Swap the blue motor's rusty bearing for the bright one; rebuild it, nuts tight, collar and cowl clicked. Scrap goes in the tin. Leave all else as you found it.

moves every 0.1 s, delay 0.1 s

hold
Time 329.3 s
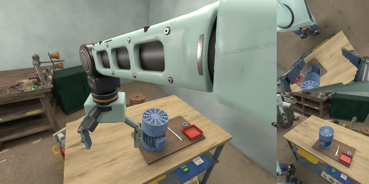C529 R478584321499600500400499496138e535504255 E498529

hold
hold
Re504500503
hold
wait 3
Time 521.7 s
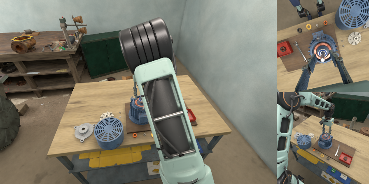C540 R503623397500600500401500489054e503522314 E493540

R502473495
R507483487
R513495476
R518508466
R520518461
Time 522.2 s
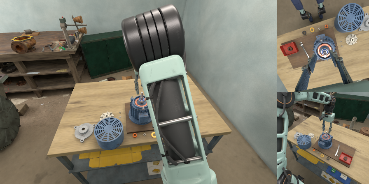C540 R507613390500600500401500489054e507514305 E493540

R519525461
R518530464
R517534466
R516538470
R513540473
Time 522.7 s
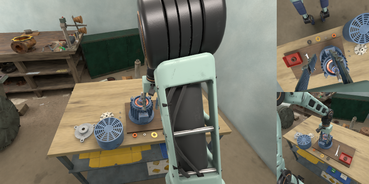C540 R517629370500600500401500489054e512510298 E493540

R511543478
R510545482e494510519
R507546486e493514524
R504543492
R502534496
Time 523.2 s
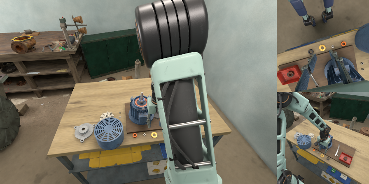C540 R522653360500600500401500490054e510516309 E493540

R501523498
R500511499
R500504500
hold
R500500500
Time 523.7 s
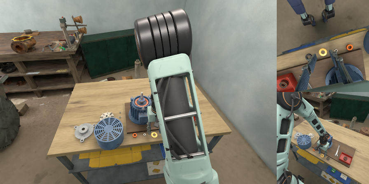C540 R522662360500600500401500490054e510519314 E493540

hold
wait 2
R500509500
R500518500500499500500
R500519500
R500514500
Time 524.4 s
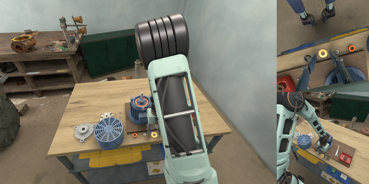C540 R523668360500600500401500489054e510522318 E493540

R499507499
hold
hold
R500500500500500500460
R500500500500500500460
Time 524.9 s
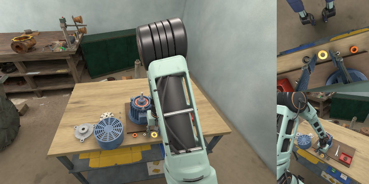C540 R522669360500600500401500489052e511523319 E493540

R500501500500500500460
R501501500500500500460
R501501500500500500490
R500501500500500500490
R500501500500500500490
